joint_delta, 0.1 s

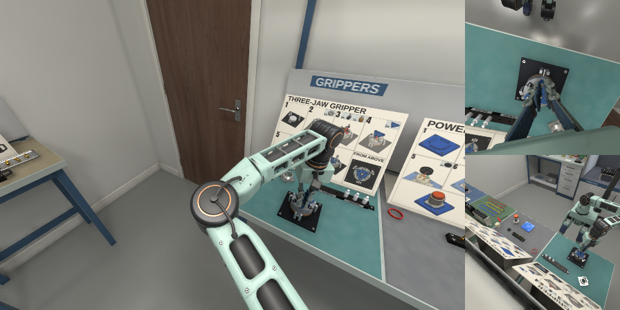R joints -72 79 -101 100 -103 -97 122, 492 176 85, 1 -1 -100, -47 88 -2, 9. Torso joints 334. Base. Camera -4 180 606, 70 41 -59, 51 -86 0

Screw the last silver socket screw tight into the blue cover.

R505518485500516478752491 B500500500
